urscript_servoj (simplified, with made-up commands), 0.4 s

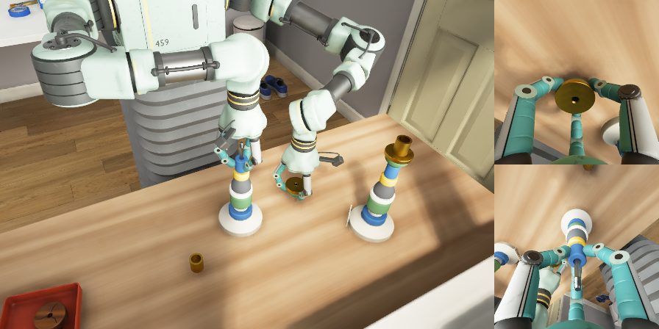R joints 95 13 -92 95 -119 108 39, 475 2 200, 0 0 -100, -99 -15 1, 22, tips 0 -18 146, 17 10 146, -16 10 146. L joints 73 38 -94 105 -137 96 32, 462 174 21, 1 0 -100, 99 -14 1, 42, tips 0 29 146, 26 -15 146, -25 -15 146. Torso joints 366. Camera 991 -264 724, -65 35 -68, 46 89 2
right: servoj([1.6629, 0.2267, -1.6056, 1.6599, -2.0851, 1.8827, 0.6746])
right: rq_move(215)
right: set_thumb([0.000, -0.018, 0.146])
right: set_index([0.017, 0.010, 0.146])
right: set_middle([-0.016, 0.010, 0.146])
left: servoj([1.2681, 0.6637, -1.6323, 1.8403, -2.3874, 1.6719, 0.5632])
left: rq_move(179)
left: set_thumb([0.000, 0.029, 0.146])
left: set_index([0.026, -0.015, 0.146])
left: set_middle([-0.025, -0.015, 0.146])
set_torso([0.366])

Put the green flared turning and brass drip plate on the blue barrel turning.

right: servoj([1.6616, 0.2280, -1.6084, 1.6596, -2.0849, 1.8800, 0.6657])
right: rq_move(242)
right: set_thumb([0.000, -0.016, 0.145])
right: set_index([0.014, 0.008, 0.145])
right: set_middle([-0.013, 0.009, 0.145])
left: servoj([1.2929, 0.6699, -1.6271, 1.8580, -2.3737, 1.6942, 0.5594])
left: rq_move(206)
left: set_thumb([0.000, 0.023, 0.145])
left: set_index([0.018, -0.010, 0.143])
left: set_middle([-0.018, -0.011, 0.143])
